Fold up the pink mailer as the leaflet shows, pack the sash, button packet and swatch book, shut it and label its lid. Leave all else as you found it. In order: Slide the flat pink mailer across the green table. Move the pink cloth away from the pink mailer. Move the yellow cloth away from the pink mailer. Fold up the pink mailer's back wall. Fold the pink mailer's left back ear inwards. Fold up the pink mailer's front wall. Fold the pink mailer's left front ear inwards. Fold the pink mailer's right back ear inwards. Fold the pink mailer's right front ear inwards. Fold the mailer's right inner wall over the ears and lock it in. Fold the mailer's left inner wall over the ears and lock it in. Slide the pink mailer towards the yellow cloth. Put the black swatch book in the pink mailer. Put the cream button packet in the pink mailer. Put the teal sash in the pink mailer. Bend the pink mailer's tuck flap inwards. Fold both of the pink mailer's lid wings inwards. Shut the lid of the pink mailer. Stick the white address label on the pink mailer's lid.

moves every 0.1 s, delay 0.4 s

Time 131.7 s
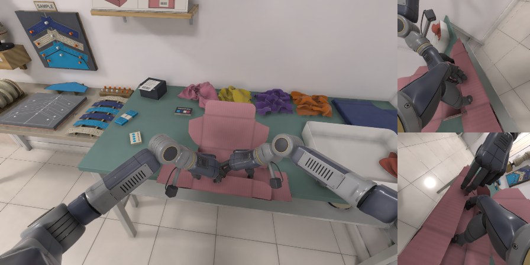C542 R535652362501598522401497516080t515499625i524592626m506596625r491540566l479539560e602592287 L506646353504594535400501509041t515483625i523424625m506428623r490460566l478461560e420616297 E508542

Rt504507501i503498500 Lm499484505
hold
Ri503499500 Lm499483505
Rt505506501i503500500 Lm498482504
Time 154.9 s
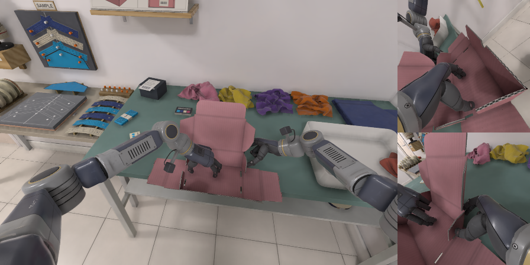C542 R544645374428564474475511596044t515517625i524577626m507576626r490540566l479539560e599590289 L503652364504599515401502512072t515497624i524410626m506409626r491459566l478461560e420598310 E508542

R504503506
R509504512i500498500 Lt502497500
R522504509500500500500i500500501 Li500494500
R534503501502499499500
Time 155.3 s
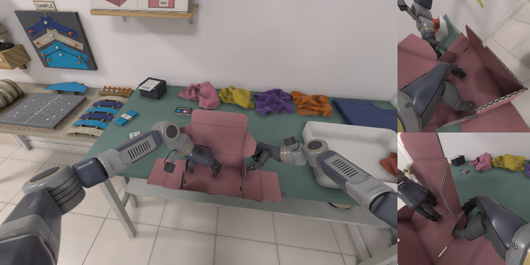C542 R543644369427566481474499597044t515517625i524577625m507576626r490540566l479539560e605594281 L503652364504599515401502512072t515497625i524410625m506409626r491459566l478461560e420598311 E508542

R530501490510494495500e511499488 Li500494500
R518500480520487489500e518499479
R511499476525484486500
R510499475525483486500
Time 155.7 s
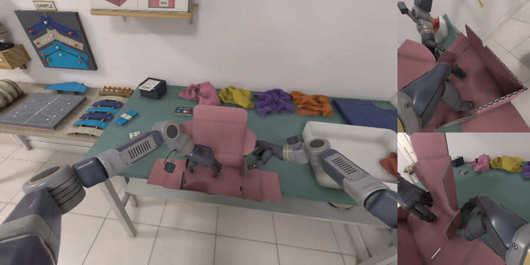C542 R548646372427566481474498597043t515517625i523576625m507576626r490540566l479539560e603595283 L504653364503599515401502512072t515497624i524410625m506409626r491459566l478461560e421598311 E508542

R511500475525483486500
R511501474525483486500
R510501473525483486500e511506469 Li500493499
R509502472525483485500
